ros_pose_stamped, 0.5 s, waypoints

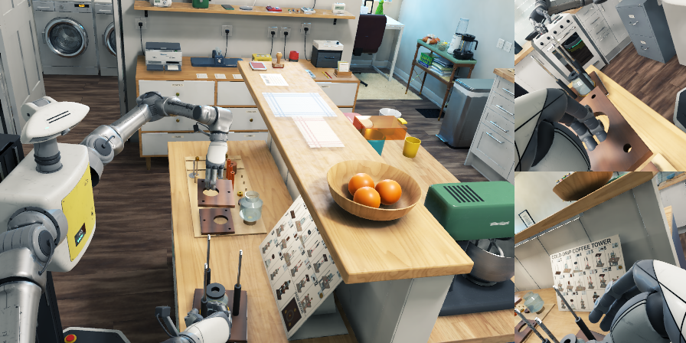R 524 -360 1091, -29 82 -50, 94 33 0, 19, tips 16 33 134, 25 69 135, 6 68 135, -11 69 131. L 478 312 1014, -1 1 -100, -3 100 1, 44, tips 14 -20 134, 26 -80 135, 7 -79 135, -11 -47 60. Base. Camera 591 -1080 1888, 3 86 -50, 100 1 8
right_pose: {position: {x: 0.5240, y: -0.3595, z: 1.0906}, orientation: {x: -0.502, y: -0.705, z: -0.290, w: 0.409}}
right_gripper: {position: 0.0192}
right_thumb: {thumb_x: 0.0157, thumb_y: 0.0331, thumb_z: 0.1341}
right_index: {index_x: 0.0248, index_y: 0.0686, index_z: 0.1355}
right_middle: {middle_x: 0.0065, middle_y: 0.0682, middle_z: 0.1349}
right_ring: {ring_x: -0.0113, ring_y: 0.0693, ring_z: 0.1314}
left_pose: {position: {x: 0.4776, y: 0.3123, z: 1.0142}, orientation: {x: 0.017, y: -1.000, z: -0.005, w: 0.003}}
left_gripper: {position: 0.0438}
left_thumb: {thumb_x: 0.0135, thumb_y: -0.0197, thumb_z: 0.1340}
left_index: {index_x: 0.0257, index_y: -0.0803, index_z: 0.1354}
left_middle: {middle_x: 0.0070, middle_y: -0.0791, middle_z: 0.1351}
left_ring: {ring_x: -0.0107, ring_y: -0.0471, ring_z: 0.0601}
base: {forward: 0.0000, left: 0.0000, turn_left: 0.000}

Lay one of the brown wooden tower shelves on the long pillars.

right_pose: {position: {x: 0.5244, y: -0.3602, z: 1.0902}, orientation: {x: -0.502, y: -0.704, z: -0.290, w: 0.410}}
right_gripper: {position: 0.0193}
right_thumb: {thumb_x: 0.0160, thumb_y: 0.0328, thumb_z: 0.1342}
right_index: {index_x: 0.0246, index_y: 0.0685, index_z: 0.1357}
right_middle: {middle_x: 0.0065, middle_y: 0.0684, middle_z: 0.1350}
right_ring: {ring_x: -0.0113, ring_y: 0.0694, ring_z: 0.1314}
left_pose: {position: {x: 0.5063, y: 0.1342, z: 1.0902}, orientation: {x: -0.015, y: -1.000, z: -0.002, w: 0.002}}
left_gripper: {position: 0.0292}
left_thumb: {thumb_x: 0.0155, thumb_y: -0.0486, thumb_z: 0.1269}
left_index: {index_x: 0.0246, index_y: -0.0651, index_z: 0.1323}
left_middle: {middle_x: 0.0060, middle_y: -0.0660, middle_z: 0.1309}
